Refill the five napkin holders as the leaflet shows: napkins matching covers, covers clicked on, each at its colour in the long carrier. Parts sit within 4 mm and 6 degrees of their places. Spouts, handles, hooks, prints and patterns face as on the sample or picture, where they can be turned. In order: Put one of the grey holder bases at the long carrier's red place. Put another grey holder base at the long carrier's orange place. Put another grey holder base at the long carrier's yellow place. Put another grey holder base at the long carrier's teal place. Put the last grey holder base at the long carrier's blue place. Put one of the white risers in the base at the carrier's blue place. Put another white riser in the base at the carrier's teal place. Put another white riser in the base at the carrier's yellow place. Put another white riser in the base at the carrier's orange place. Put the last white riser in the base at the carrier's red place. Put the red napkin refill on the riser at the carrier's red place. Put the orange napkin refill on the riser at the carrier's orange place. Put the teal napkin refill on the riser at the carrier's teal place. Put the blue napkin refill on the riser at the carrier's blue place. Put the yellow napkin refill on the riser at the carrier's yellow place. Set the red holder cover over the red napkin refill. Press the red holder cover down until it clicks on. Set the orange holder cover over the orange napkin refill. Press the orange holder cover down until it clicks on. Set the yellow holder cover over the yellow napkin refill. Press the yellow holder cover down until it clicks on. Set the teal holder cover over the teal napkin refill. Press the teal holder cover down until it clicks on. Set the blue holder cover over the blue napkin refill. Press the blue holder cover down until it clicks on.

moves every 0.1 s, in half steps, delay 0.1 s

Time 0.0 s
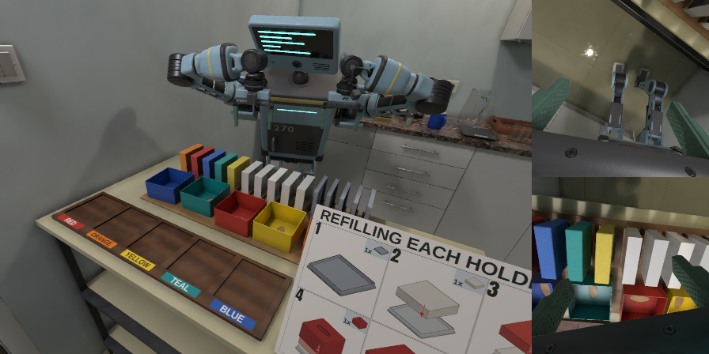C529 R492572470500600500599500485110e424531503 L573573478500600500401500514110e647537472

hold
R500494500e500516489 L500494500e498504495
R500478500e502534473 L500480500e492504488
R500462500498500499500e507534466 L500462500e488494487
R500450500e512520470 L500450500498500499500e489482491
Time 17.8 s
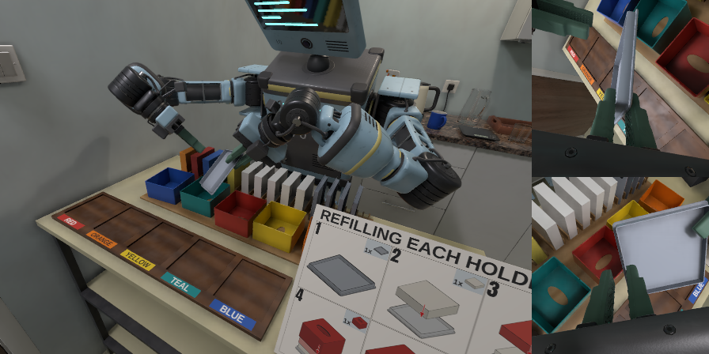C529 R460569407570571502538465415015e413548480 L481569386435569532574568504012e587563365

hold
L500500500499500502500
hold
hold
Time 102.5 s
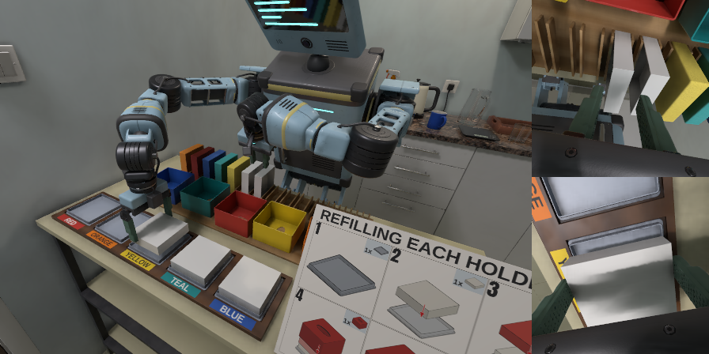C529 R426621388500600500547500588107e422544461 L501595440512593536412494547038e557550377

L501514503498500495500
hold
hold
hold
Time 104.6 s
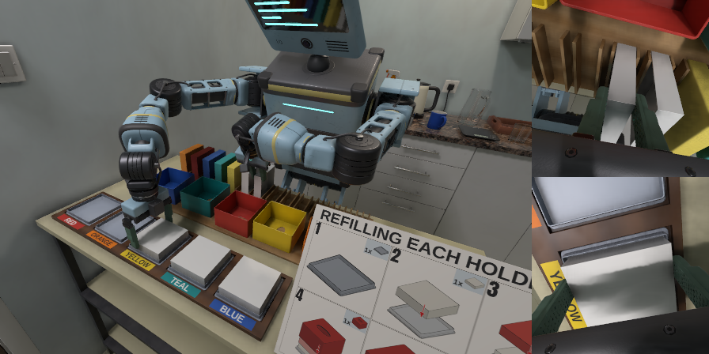C529 R425627389499600501547499588107e422547461 L501610442518593533412501547028e554557380

hold
hold
L500492500
L500478500
R500494500 L500456500
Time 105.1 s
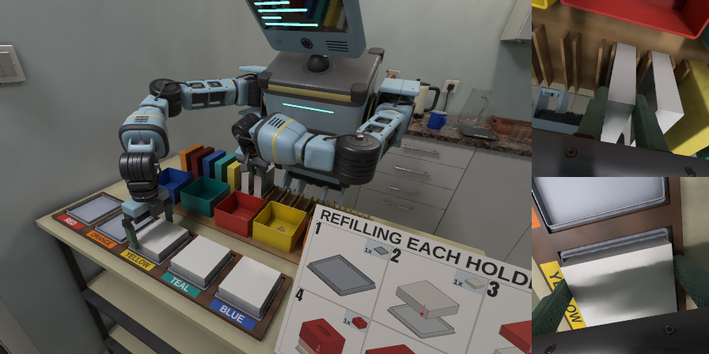C529 R425628389499600501547499588110e422548461 L501609442518593533412501547028e554557380

R500484500 L500430500
R500464500e499474504 L502408501e496444500
R499442502 L502394501
R499424502 L496396490501500503500
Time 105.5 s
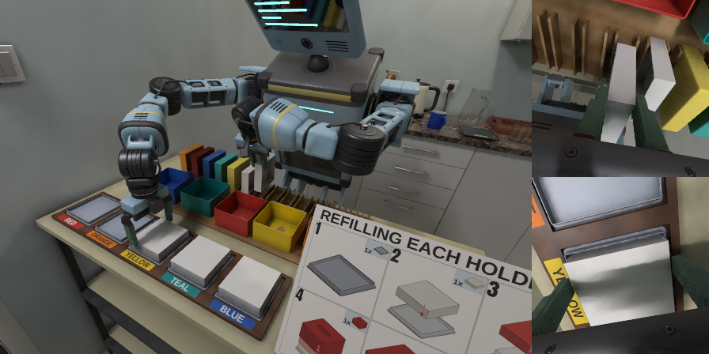C529 R425624389499600501547499588110e422545461 L501595442518593533411501546028e553549379

R500416500 L488412471505500509500
R504412500499500497500 L474432446510500517500
R515412506496500490500 L465454421514500525500
R530416512490500481500 L456468405516500530500
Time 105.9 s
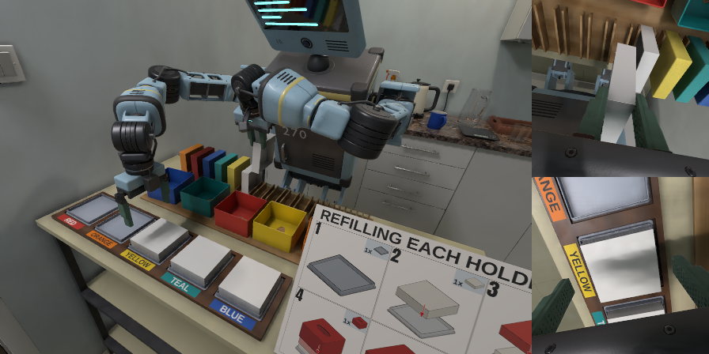C529 R426606389499600501547500588110e421537464 L498576436512593536412493546028e556541378

R542420519485500472500 L454474400517500533500e543518474
R551422523481500467500 L452480399516500535500e537520478
R553422524480500464500 L450486398516500535500e530526484
R553428524482500465500 L452496399519500533500e515534491
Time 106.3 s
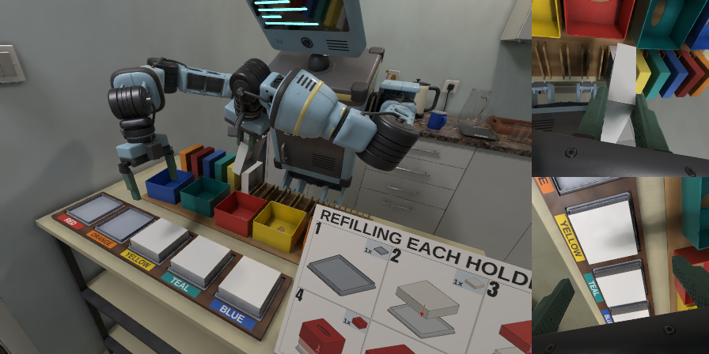C529 R434588392518598490547501588110e416532475 L488570415491588547416467544028e565544372

R553430524482500465500 L451498396516500535500e508532497
R555440524483500463500 L454504400515500532500e499528502
R553444524483500463500 L457502409514500529500e488518508
R551456518483500467500 L463498425513500527500e483510510
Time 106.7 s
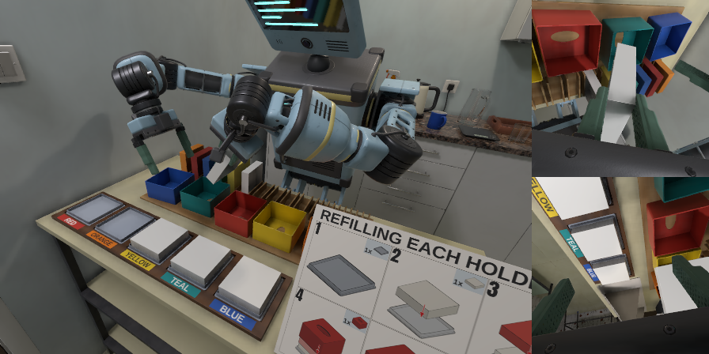C529 R446574398542588477547500588110e412533486 L478569393471576558428443539028e566551371

R548478509485500472500 L473496444509500521500
R544502498489498478500 L483498463506500513500
R534516490491498484500 L491498484
R522516489496500490500 L497498497
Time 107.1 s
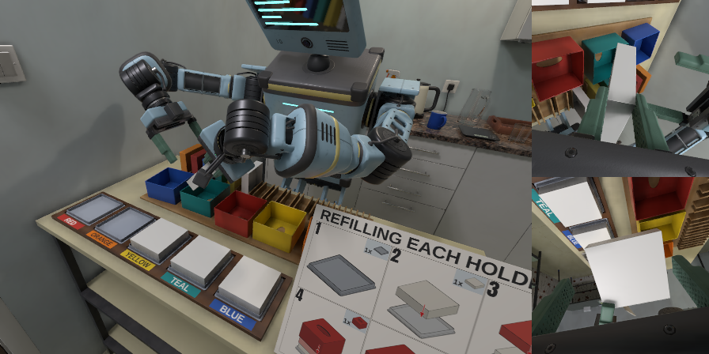C529 R456569400559574468547500588110e411537492 L472569380460566564437430534028e563552373

R510510496
R503502499 L500498500
hold
hold
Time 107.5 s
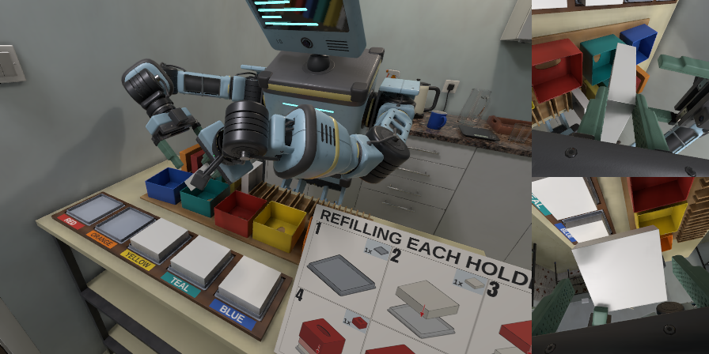C529 R459571398562571467547500588110e411539492 L472569379460566564438430534028e562552374

hold
R503508497503496499500
R509516493504494500500
R510520491504492500500
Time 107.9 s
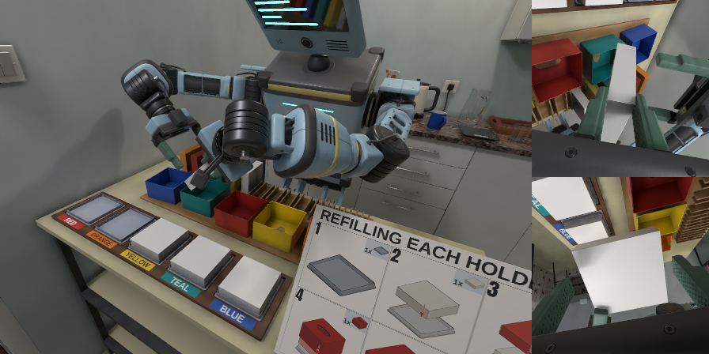C529 R460572398563571469546499589110e411539491 L472569379460566564438430534028e562552374

R510518491505492498500
R507512494
hold
R505508498
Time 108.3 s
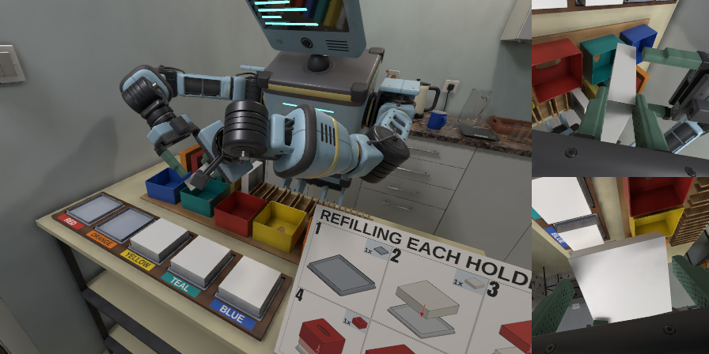C529 R461575396565571473542496591110e411540487 L472569379460566564438430534028e562552374

R510514496
R512510498
R506504502499502502500
R504504501496506505500
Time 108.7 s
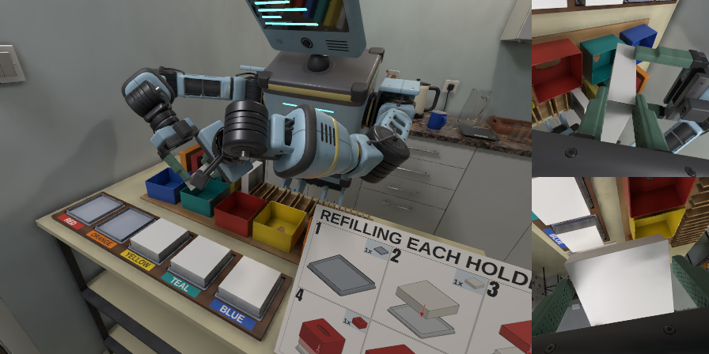C529 R463577396565571473542496591110e412541486 L472569379460566564438430534028e562552374

R507506499491510505500
R508506497
R506508496e501494498
hold
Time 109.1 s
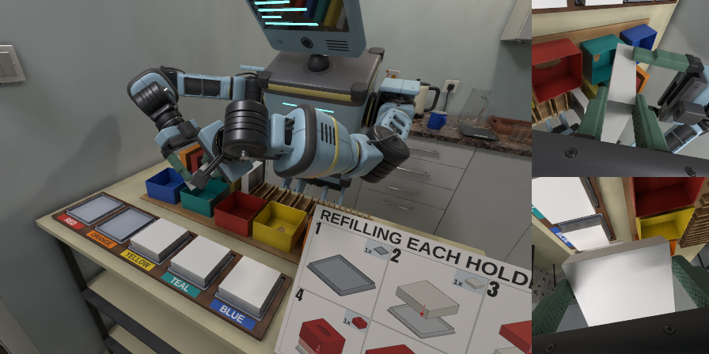C529 R464578396561572467546501589110e411541488 L472569379460566564438430534028e562552374

L500500500
hold
R500500500498500499494
hold
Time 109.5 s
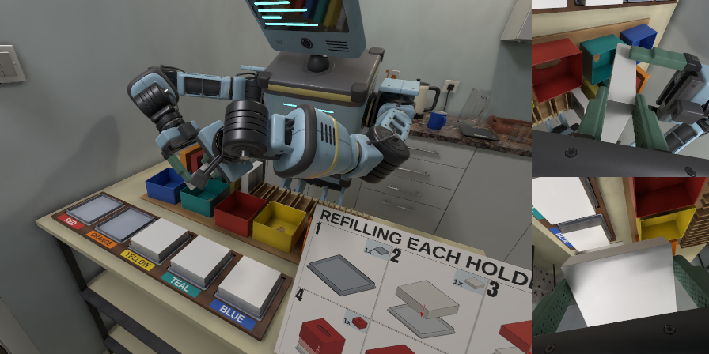C529 R465579395561572467546501589110e411540488 L472569379460566564438430534028e562552374

R500500500500500500500
hold
hold
hold
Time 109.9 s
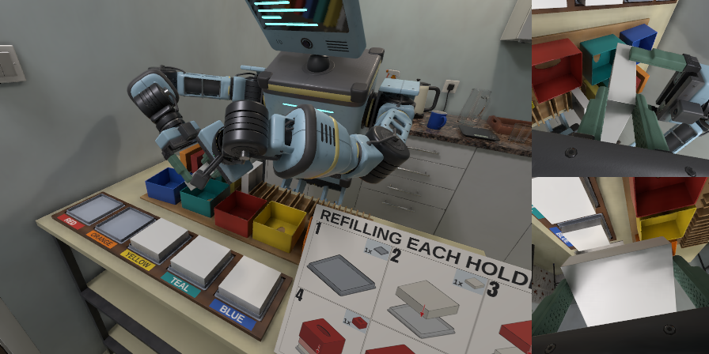C529 R465579395562572467546501589107e411540488 L472569379460566564438430534028e562552373

hold
R501500498500500500496
hold
R500500500
hold
L499500502500500500510
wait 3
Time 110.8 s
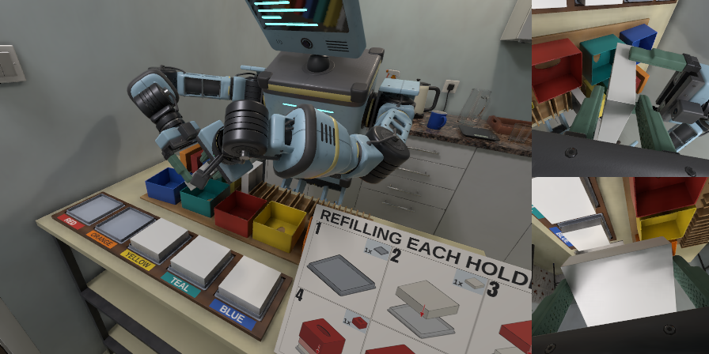C529 R465579395562571467546501589107e411540488 L472569379460566564438430534038e562552373

L502496494
L507490488
L515476478
L522464466
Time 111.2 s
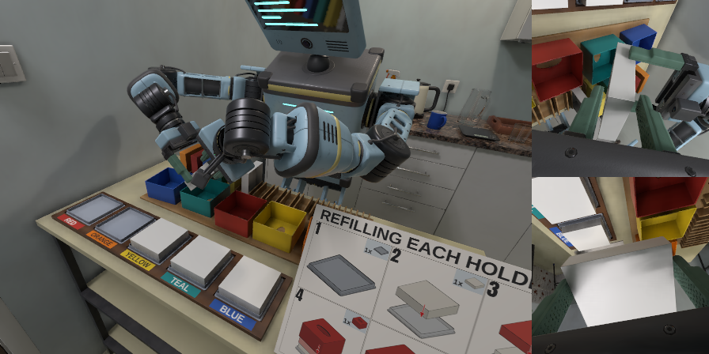C529 R465579395562572467546501589107e411540488 L473567377460566564438430534038e562551373

L523462464
L518472473
R491502501501500503500 L509484482
R475506503504500506500 L503492493
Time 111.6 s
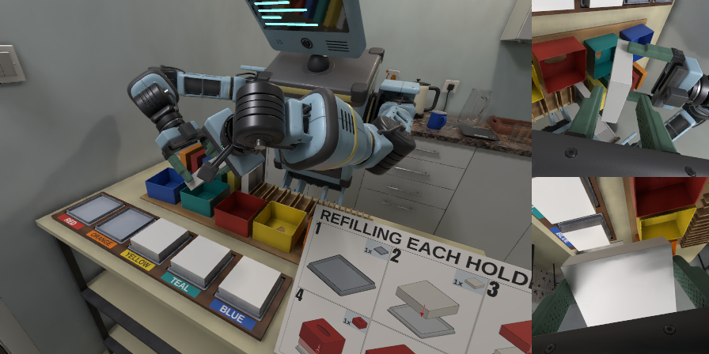C529 R465579395561572467546501589107e411540488 L477560371460566564438430534038e563546373

R448512507507500514500 L501500507501500498500
R418520512511500522500 L504506523500500494500
R395524514513502527500 L507516546499502487500
R386524515517502528500 L511524575497504480500e514514493
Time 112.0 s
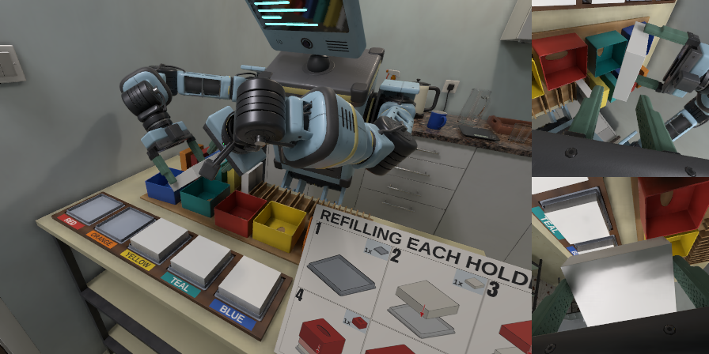C529 R451582397553580472546501589107e411539489 L478561373462567564435432534038e563546373

R384528516516500530500 L513528596498504473500e509512495
R384536516516500530500 L518530606497506469500e499512502
R386544515516500530500 L516532610497506469500e491512507
R391550514515500528500 L516534610497506469500e483510510
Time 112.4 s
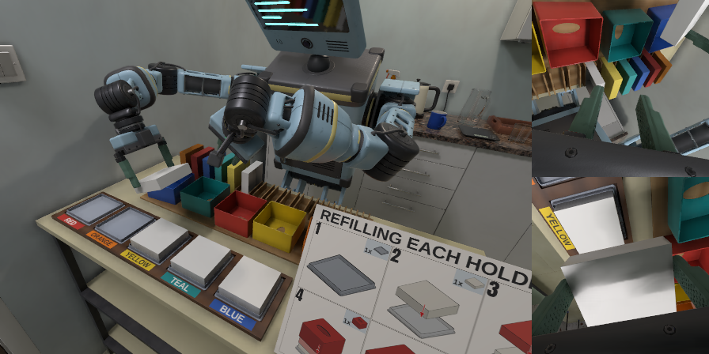C529 R426589401534592482547500588107e411537488 L481567394479575563424447538038e565549372

R393556515515500528500 L517538608499504470500e475514514
R393558515515502528500 L516546604499504471500e472516517
R405558511513500527500 L514550600499506471500e468516521
R423566510512500524500 L514556598499506471500
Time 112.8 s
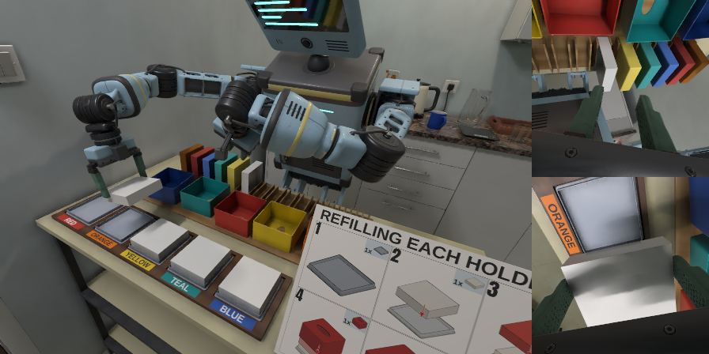C529 R403600404516598492547499588107e412538484 L484576417497578562416465541038e560552374

R448570507509500521500 L514558598498504473500
R475574503507500516500 L515556597498504473500
R493568501504500510500 L514554590498504473500
R498552499504500506500 L512554576498504473500
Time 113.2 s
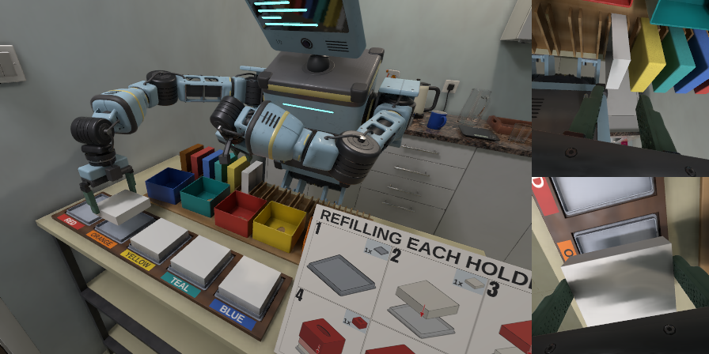C529 R394615406502600499547500588107e413543479 L488588438516578561412483544038e552557381

R498530499501500503500 L511550554499504476500
L508544529499504480500
L504530510499502487500
L501514503e493498506
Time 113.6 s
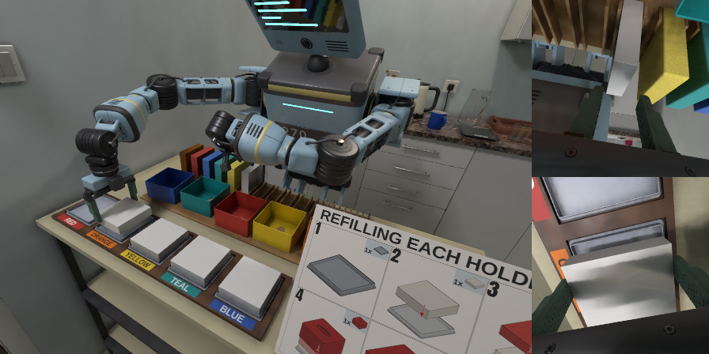C529 R393621406500600500547500588107e414546477 L490598448530575559412499547038e545562388

hold
L498500499500500500500
hold
hold
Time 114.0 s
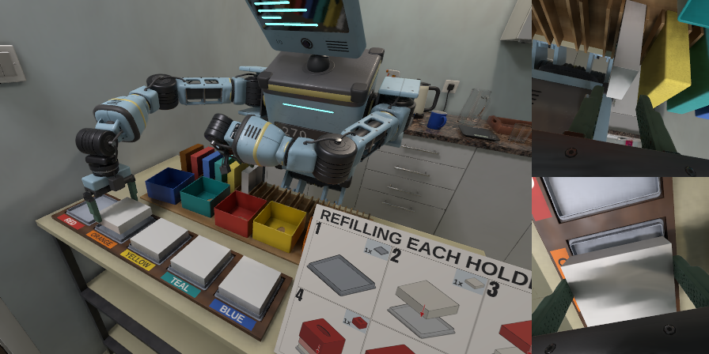C529 R394620406500600500547500588107e414546477 L489599448531574559412500547038e544562389

hold
R499510502501500503500 L500514500498500499500
R496518505 L500530500496502499500
R496524505501500503500 L500540500
R496522505501500503500 L500542500
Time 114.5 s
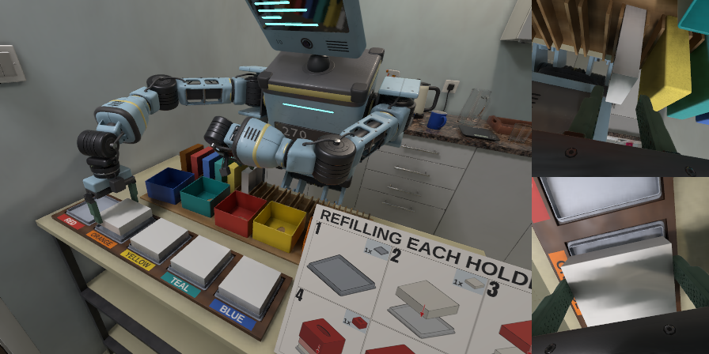C529 R393622406499600501547500588107e414547477 L490602448532575558412501547038e544563390

R499522502 L501536498
R500518500 L501522498
R500510500 L500510500
R500504500
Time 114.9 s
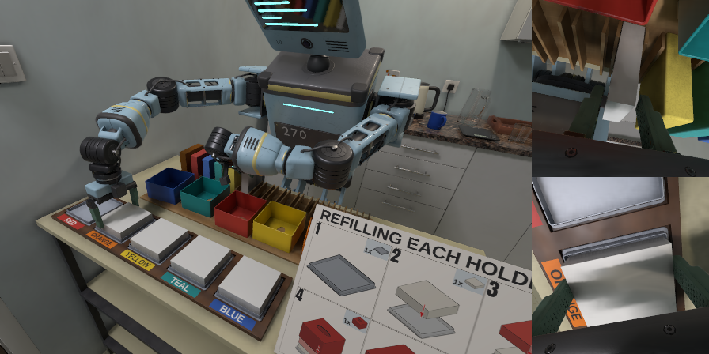C529 R393627407498600501547500588107e414549477 L490609448533575558412502548038e544567391

R500504500
hold
hold
L500500500500500500487
hold
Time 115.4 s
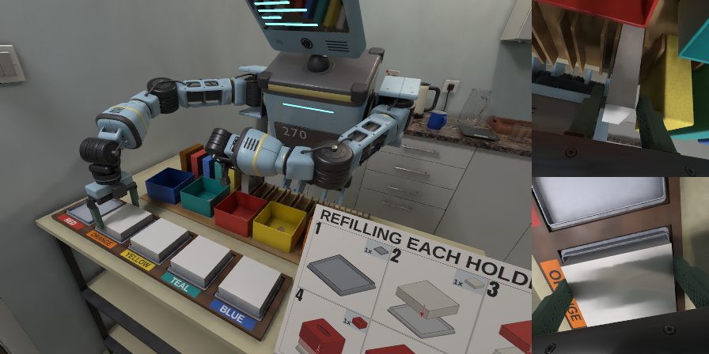C529 R393627406499600501547500588107e414549476 L490610448532575558412501548038e544567391

hold
L498500499500500500494
R500504500499500502510
hold
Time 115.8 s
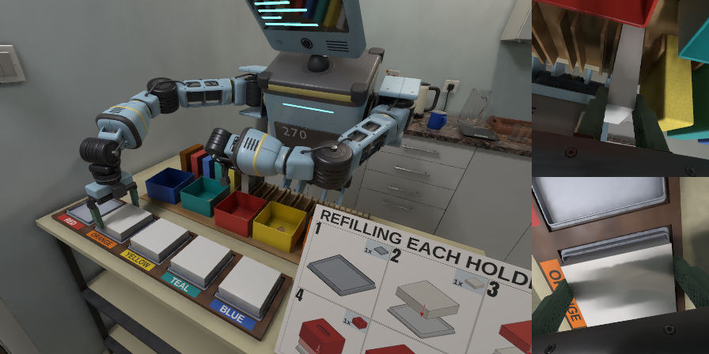C529 R393627406499600501547500588108e414549476 L490610448532575558412502548028e544567391

R497502501
hold
L500498500
L502486501
